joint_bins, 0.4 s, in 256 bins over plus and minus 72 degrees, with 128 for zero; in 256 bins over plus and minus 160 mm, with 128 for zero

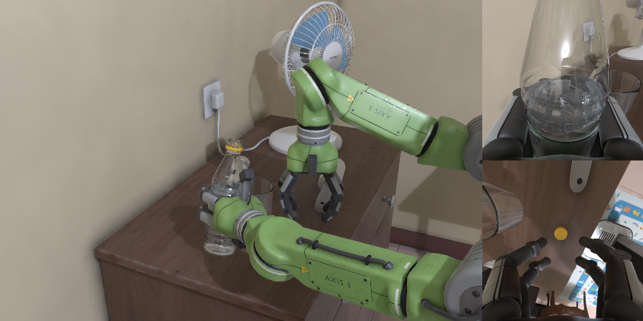R joints -9 -4 78 40 120 147 -71, 553 -124 80, 1 0 -100, -94 -35 0, 49, tips 19 -31 147, 18 33 147, -18 29 147, -18 -29 147. L joints -13 -13 77 19 94 -28 -6, 716 -45 108, 79 -59 -15, -61 -76 -21, 0, tips 19 4 141, 18 -6 142, -18 -6 141, -18 3 141. Torso joints 704. Camera 270 689 593, 42 -80 -43, -89 -46 -2

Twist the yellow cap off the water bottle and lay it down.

132 129 133 127 119 139 143 90 128 128 128 128 127 128 128 128 128 128 128 128 127 132 131 124 84 127 146 0 128 128 128 128 128 128 128 128 128 128 128 128 133
